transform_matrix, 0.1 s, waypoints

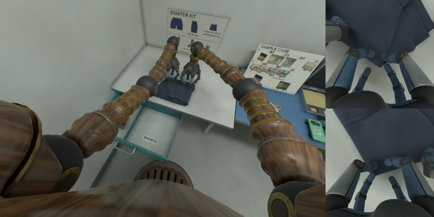R 833 -80 858, -10 -1 -100, 98 17 -10, 58, tips 0 -20 179, 33 0 179, 0 57 179, -33 0 179. L 868 87 859, -9 2 -100, -96 25 9, 57, tips 0 20 179, 32 0 179, 0 -56 179, -33 0 179. Base. Head 10 58. Camera 108 11 1585, 52 9 -85, 18 -98 0
right matrix: -0.167 0.981 -0.097 0.833 0.986 0.167 -0.011 -0.080 0.006 -0.097 -0.995 0.858; gripper: 0.058; thumb: 0.000 -0.020 0.179; index: 0.033 0.000 0.179; middle: 0.000 0.057 0.179; ring: -0.033 0.000 0.179
left matrix: -0.249 -0.964 -0.093 0.868 -0.968 0.249 0.017 0.087 0.007 0.094 -0.996 0.859; gripper: 0.057; thumb: 0.000 0.020 0.179; index: 0.032 0.000 0.179; middle: 0.000 -0.056 0.179; ring: -0.033 0.000 0.179
base: 0.000 0.000 0.000
head: 0.176 1.014

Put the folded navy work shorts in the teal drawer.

right matrix: -0.167 0.982 -0.093 0.832 0.986 0.167 -0.012 -0.080 0.004 -0.093 -0.996 0.853; index: 0.032 0.000 0.179; ring: -0.032 0.000 0.179
left matrix: -0.249 -0.965 -0.086 0.868 -0.968 0.249 0.014 0.087 0.007 0.087 -0.996 0.850; index: 0.033 0.000 0.179; middle: 0.000 -0.057 0.179; ring: -0.033 0.000 0.180
base: 0.000 0.000 0.001
head: 0.173 1.014
